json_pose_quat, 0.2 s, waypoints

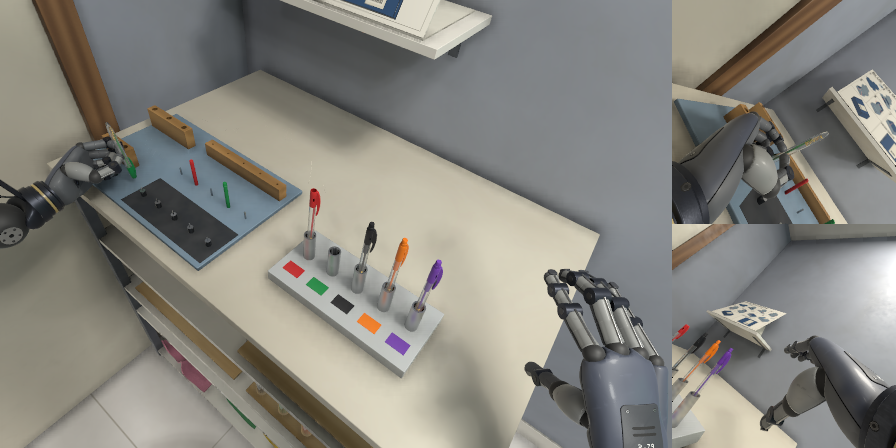R 542 -253 181, 67 61 -42, 31 28 91, 96, tips 15 -12 123, 21 106 124, 4 106 125, -13 107 122, -28 104 102. L 471 452 82, 81 -58 10, -58 -81 -5, 0, tips 18 -36 106, 19 -53 108, 7 -45 65, -10 -42 58, -21 -41 53. Base. Camera 214 -182 553, 58 38 -72, 61 -79 8
{"right": {"position": [0.542, -0.253, 0.181], "rotation": [0.218, 0.343, 0.771, 0.490], "gripper": 0.096, "thumb": [0.015, -0.012, 0.123], "index": [0.021, 0.106, 0.124], "middle": [0.004, 0.106, 0.125], "ring": [-0.013, 0.107, 0.122], "little": [-0.028, 0.104, 0.102]}, "left": {"position": [0.471, 0.452, 0.082], "rotation": [0.211, 0.632, -0.223, 0.712], "gripper": 0.000, "thumb": [0.018, -0.036, 0.106], "index": [0.019, -0.053, 0.108], "middle": [0.007, -0.045, 0.065], "ring": [-0.010, -0.042, 0.058], "little": [-0.021, -0.041, 0.053]}, "base": [0.000, 0.000, 0.000]}

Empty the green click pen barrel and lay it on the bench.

{"right": {"position": [0.541, -0.253, 0.181]}, "left": {"position": [0.470, 0.453, 0.082], "rotation": [0.219, 0.620, -0.222, 0.720], "thumb": [0.018, -0.039, 0.105], "index": [0.019, -0.050, 0.106], "ring": [-0.010, -0.042, 0.057]}}
